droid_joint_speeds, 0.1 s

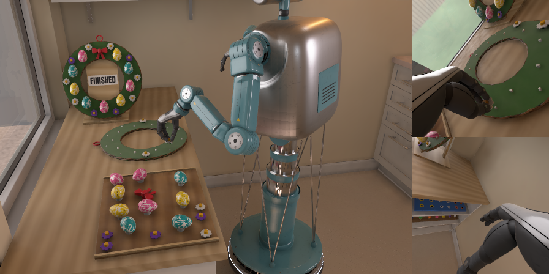R joints 30 17 -14 133 13 -115 24, 442 -203 202, 0 0 -100, 100 0 0, 96, tips 15 -12 123, 21 106 124, 4 106 125. L joints -16 23 10 138 4 -87 37, 337 361 69, -1 0 -100, -87 -50 0, 5, tips 14 -35 125, 24 -54 125, 6 -55 125. Torso joints 333. Base. Camera -621 1267 719, 58 -69 -44, -77 -64 -1

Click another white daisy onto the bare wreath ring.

[0.00, 0.00, 0.00, -0.01, 0.00, 0.01, 0.00, 0.00, 0.000, 0.000, 0.000, 0.000, 0.000, 0.000, 0.000, 0.000, 0.000, 0.00, 0.00, 0.00, -0.02, 0.00, 0.02, 0.00, 1.00, 0.000, 0.000, 0.000, 0.000, 0.000, 0.000, 0.000, 0.000, 0.000, 0.000, 0.000, 0.000, 0.00]
